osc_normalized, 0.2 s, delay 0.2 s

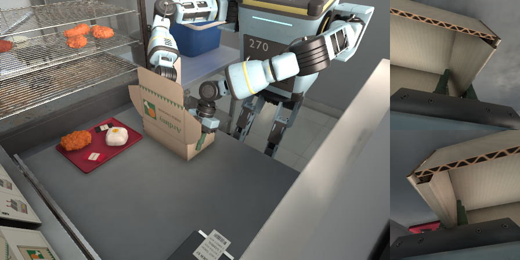R 591 -216 21, 37 -1 -93, 0 100 -1, 9. L 592 10 40, 38 -1 -92, 1 100 0, 27. Base. Camera 1104 442 630, -60 -51 -61, -66 75 3

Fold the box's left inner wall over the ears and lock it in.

[0.000, 0.000, 0.000, 0.000, 0.000, 0.000, 0.85, 0.000, 0.017, -0.023, 0.004, 0.004, 0.004, 0.83, 0.000, 0.000, 0.000]
